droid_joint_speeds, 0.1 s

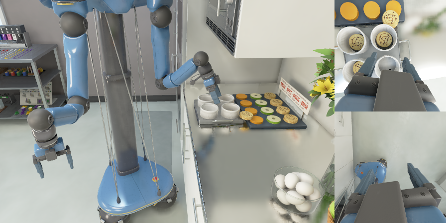R joints 29 15 102 1 -117 -29, 474 -427 45, 0 0 -100, 0 -100 0, 94. L joints 21 -4 139 -11 -109 20, 413 380 128, 31 32 -89, 73 -68 1, 74. Torso joints 750. Base. Camera 1266 -356 680, -77 40 -50, 46 89 -1

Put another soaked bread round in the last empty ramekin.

[0.01, 0.00, 0.00, 0.00, 0.00, -0.01, 0.00, 0.32, 0.40, -0.70, 0.15, 0.35, -0.37, 0.17, 0.000, 0.000, 0.000, 0.00]
